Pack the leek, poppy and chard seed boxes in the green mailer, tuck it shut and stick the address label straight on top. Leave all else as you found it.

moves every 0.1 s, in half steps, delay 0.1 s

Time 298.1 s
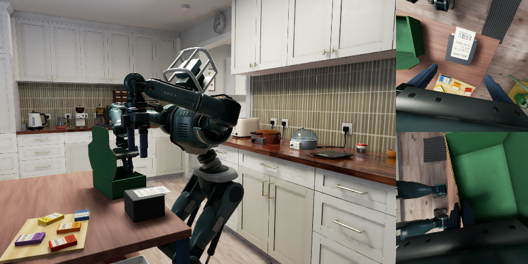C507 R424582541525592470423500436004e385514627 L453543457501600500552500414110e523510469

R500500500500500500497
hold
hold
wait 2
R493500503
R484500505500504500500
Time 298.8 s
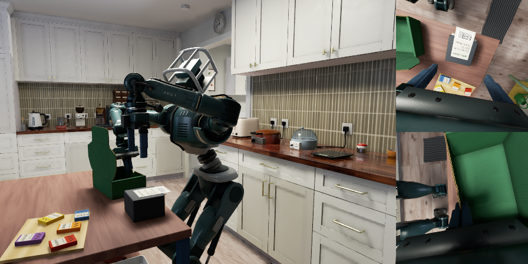C507 R423582541525592470423500436003e385514627 L453543457501600500552500414110e523510469

R466500509500508500500
R452500513500508500500
R443500515500510500500
R440500515500512500500
R441500517500512500500e497498528
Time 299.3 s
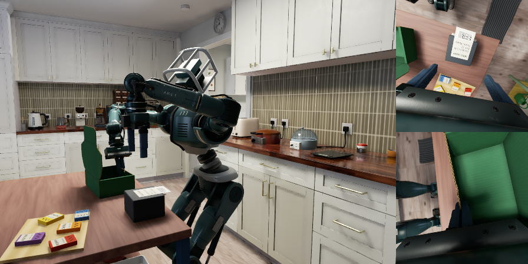C507 R410582545522592468418500443003e384515634 L453543457501600500552500414110e523510469

R444500517500510500500
R458500511500508500500
R474502506500506500517
R487500503
hold
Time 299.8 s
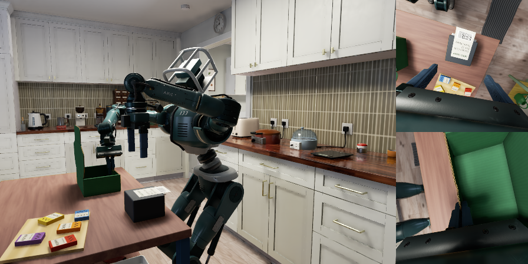C507 R400582547520592467414500448017e383515639 L453543457501600500552500414110e523510469

R500500500
hold
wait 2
L497500497497500500500
L495502491496500501500
L492502484493500503500
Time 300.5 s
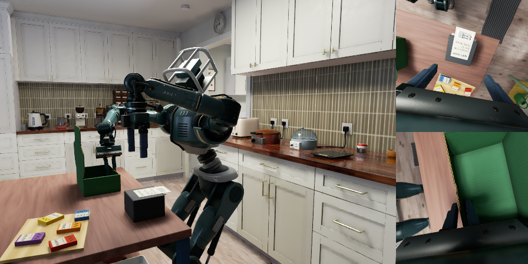C507 R400582547520592466414500448020e383515639 L452543457501600499552499414110e522510469

L486504473488498507500
L479504465484500508500
L476502455479500509500
L473500445475502510500
L470498437472502513500
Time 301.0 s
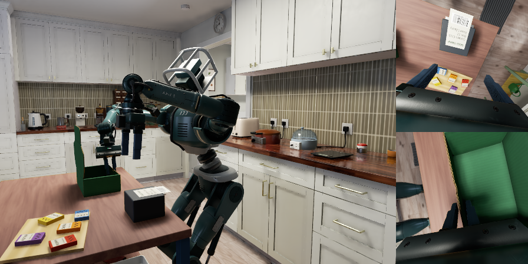C507 R400582547520592466414500448020e383515639 L447543447494599484552490415110e521510469

L468494428466504512500e496496501
L466488420460506512500
L465478415456508512500
L462470412450512512500
L462462412445516508500
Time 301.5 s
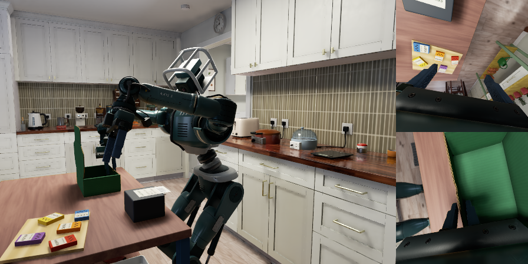C507 R400582547520592466414500448020e383515639 L438540426481586452550466420110e519510469

L461452413443518505500
L459440418440520502500
L458432426436524498500
L457426437430526493500
L453422451427530487500
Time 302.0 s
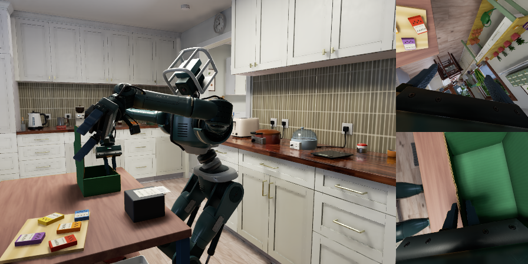C507 R400582547520592466414500448020e383515639 L427525404467547419536426442110e516511469

L446422469428532481500
L442424485426534475500
L438434504425536471500
L435448519425536465500
L434466533426534457500
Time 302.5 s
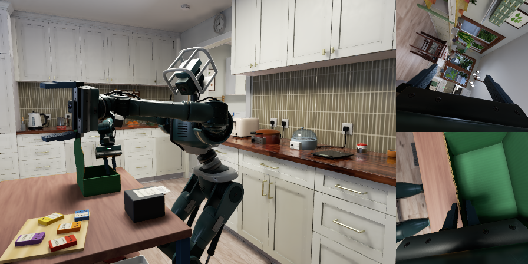C507 R400582547520592466414500448020e383515639 L411505399443499418505400498110e512512469

L433484544427534454500
L433506551428534450500
L438530553433534446500
L443548554436534444500
L453568551442532441500
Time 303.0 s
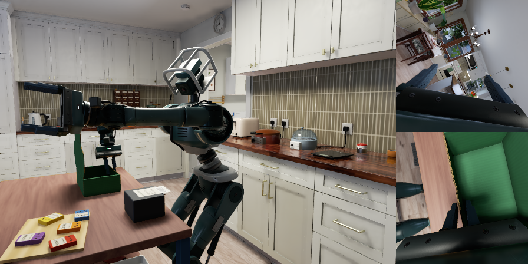C507 R400582547520592466414500448020e383515639 L393506412415487448472428564110e508515469

L466582543451530439500
L480594532461530439500e486502501
L495598519472526440500e488508502
L511598507483518441500e488504502
L526586497493510444500e488500502
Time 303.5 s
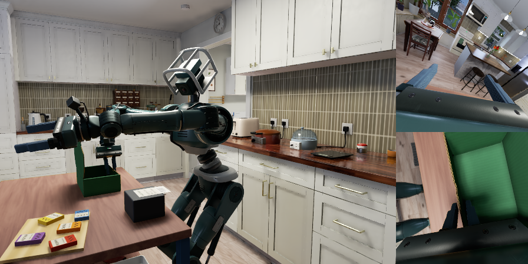C507 R400582547520592467414500448020e383515639 L388531421407524473467477592110e505515470

L538576490501502450500e493500501
L544568485506494454500e494498502
L548556479509490457500e490498503
L550546480510486461500e493498503
L553540480509484467500e496498501
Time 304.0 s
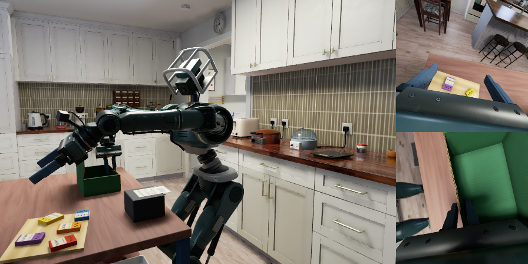C507 R400582547520592466414500448020e383515639 L399549417427563473458491590110e503515470

L552530478507482471500e496498501
L549522481507482474500e497496503
L541518484508482478500e495496504
L537514485506484482500e494498502
L531510490503486485500e496500501
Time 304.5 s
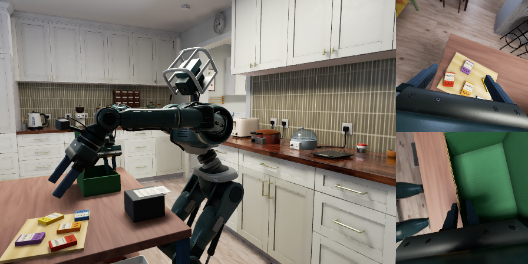C507 R400582547520592466414500448020e383515639 L412556412450581468442497581110e502515470

L525506493503490487500
L516502495502494493500
L507502497500496497500
hold
hold
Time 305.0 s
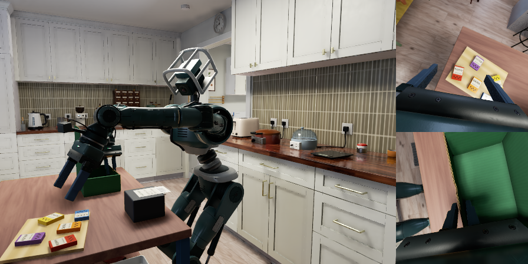C507 R400582547520592466414500448020e383515639 L417558410459585466436500577110e502514470

hold
hold
R500490500 L500514500502500499460
R500476500 L501530502502500499460
R499454498 L500554500500500500460
R494438502500500500515 L500570500500500500460
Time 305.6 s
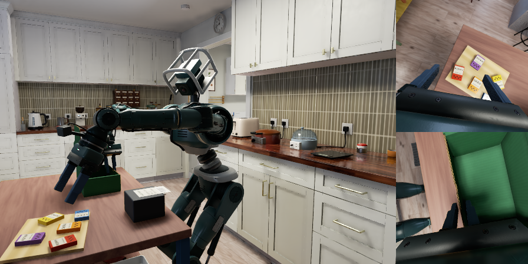C507 R400578547520592466414500448020e383513640 L417562410459585466436500577093e502517470

R478432510 L500558500
R459434523499500498500 L501534502
R438438535497500497500e504484543 L501518502
R422446543495500497500 L500510500
R413448548495500497500
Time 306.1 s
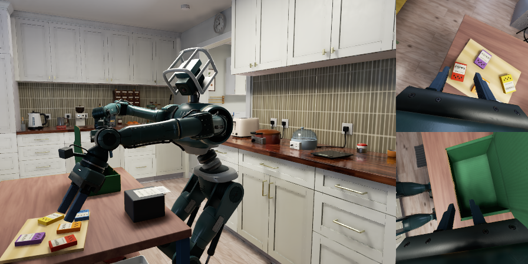C507 R389560553521591465414500448035e384509649 L417573410459585466436500577058e502521470

R411450549497500497500
R413448548496498498500
R413448548496498498500
R414450549496500498500
R418454546496500498500
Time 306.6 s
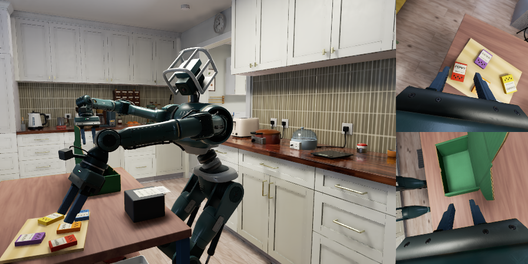C507 R365546567524589461415500447035e385509655 L417574410459585466436500577058e502521470

R441466532497500497500
R464478519499500498500
R482490509
R493496503
hold
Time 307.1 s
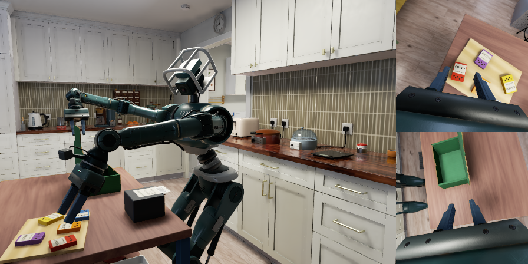C507 R353539574526588459415500447035e385508653 L417574410459585466436500577058e502521470

R499500498
hold
hold
L497512497500502500500
L497528493500504500500
L495542491500504500500
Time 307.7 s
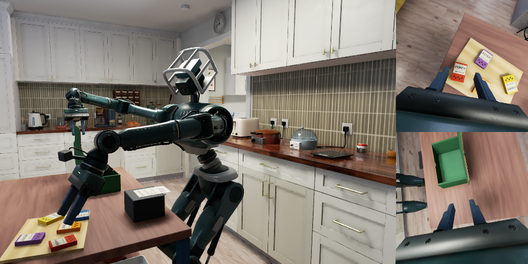C507 R353539574525588459415500447035e385508653 L417577409459585467437500578058e500522470

L494548492500504500500
L496548495
L499542498
L499528498
L500518500
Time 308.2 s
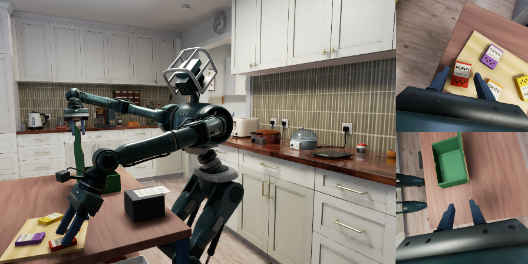C507 R353539573525588459415500447035e385508653 L416588408458585468439500579058e497528471

L500508500
hold
hold
L500500500500500500496
hold
L500500500500500500496
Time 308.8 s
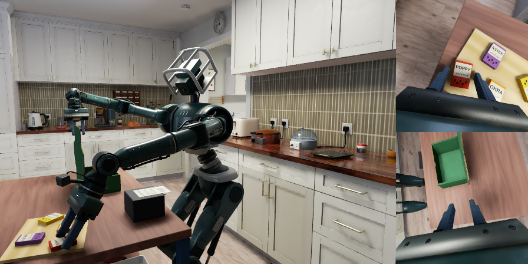C507 R353539574525588459415500447035e385508653 L416589408458585468439500579054e497529471

hold
L500500500500500500496
hold
L500500500500500500496
hold
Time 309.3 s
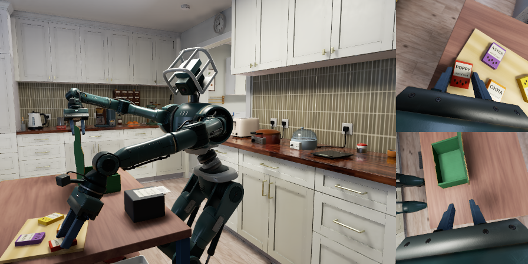C507 R353539574525588459415500447035e385508653 L416589408458585468439500579043e497529471

L500500500500500500496
hold
L500500500500500500496
hold
L500500500500500500496
L500500500500500500505
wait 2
L500488500
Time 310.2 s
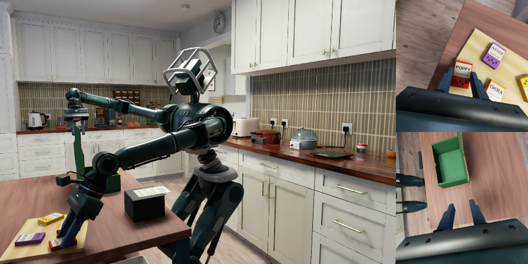C507 R353539574525588459415500447035e385508653 L416589408458585468439500579039e497529471

L501474502
L500458510
L502448524500502500500
L503454557
L503466590500502500500
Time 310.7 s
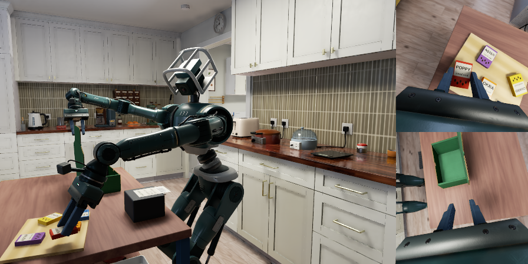C507 R353539573525588459415500447035e385508653 L416579412458585468439500579039e504522469

L505472611500502500500
L506476619502504499500
L506478621e531474500
Re503490500 L506480621502502499500
L504480623500504500500
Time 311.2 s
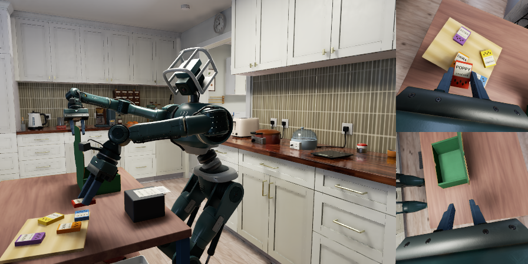C507 R353539573525588459415500447035e385507653 L417572443458585469441500581039e515515468

L506480621
L503480621503504500500
L496482619
L485484618502502499500
L471486614500504500500e436472513
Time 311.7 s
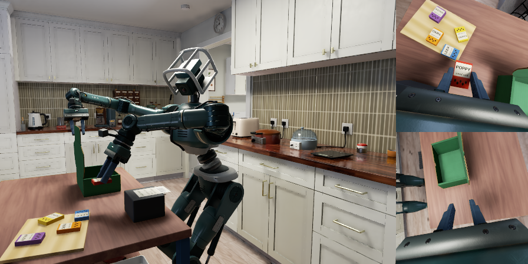C507 R353539573525588459415500447035e385507653 L418567476456585470443500582039e510512469

L456490608500504500500e417470521
L445494601502504499500e403480530
L432498597e397488538
L423500593501504502500e395488549
L421500593
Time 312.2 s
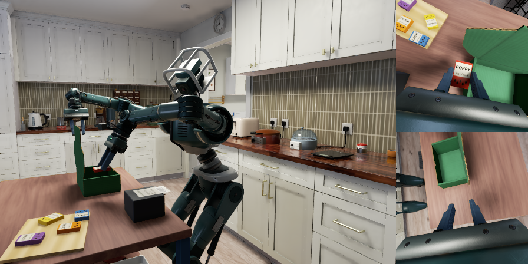C507 R353539573525588459415500447035e385506653 L403565504456585472446500584039e484506479

L424500587500504500500
L442500565
L463500540
L482500519501500502500
L492500506
